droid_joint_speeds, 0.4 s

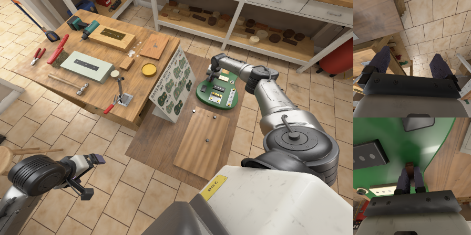R joints 41 56 -59 45 79 -64 50, 475 -633 55, 0 0 -100, 90 43 0, 13. L joints 62 56 -67 128 77 -99 68, 400 240 315, 0 0 -100, 0 100 0, 94. Torso joints 417. Base. Camera 201 -36 809, 26 -23 -94, -66 -75 0

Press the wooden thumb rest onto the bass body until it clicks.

[-0.01, -0.04, 0.01, -0.06, 0.00, 0.04, -0.02, 1.00, 0.00, 0.00, 0.00, 0.00, 0.00, 0.00, 0.00, 0.00, -0.001, 0.000, 0.000, 0.000]
